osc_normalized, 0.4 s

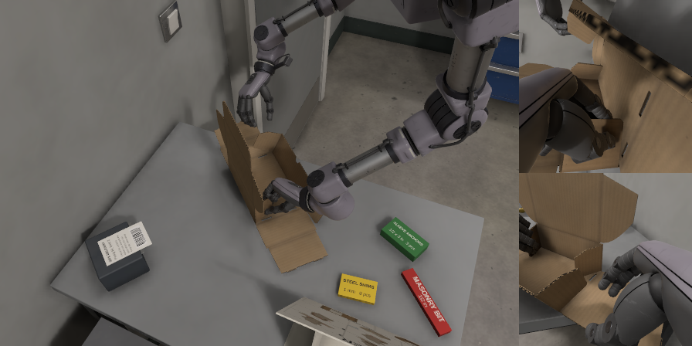R 266 -237 69, -8 55 -83, 91 38 17, 44, tips 15 18 124, 23 77 125, 5 77 125, -13 76 122, -34 77 109. L 311 49 23, 71 -1 -70, -11 99 -13, 0, tips 11 -39 124, 21 -54 126, 5 -50 124, -12 -44 56, -28 -41 51. Base. Camera 424 706 1012, -9 -62 -78, -98 21 -5

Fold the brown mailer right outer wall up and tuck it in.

[-0.165, 0.044, -0.061, 0.004, -0.388, 0.185, 0.54, 0.004, 0.071, -0.009, -0.006, -0.028, -0.003, 0.000, -0.021, -0.003, -0.001, -0.016, 0.000, 0.002, -0.010, 0.000, 0.000, 0.000, 0.000, 0.000, 0.000, 0.000, 0.99, 0.000, 0.000, 0.000, 0.000, 0.000, 0.000, 0.000, 0.000, 0.000, 0.000, 0.000, 0.000, 0.000, 0.000, 0.000, 0.000, 0.000, 0.000]
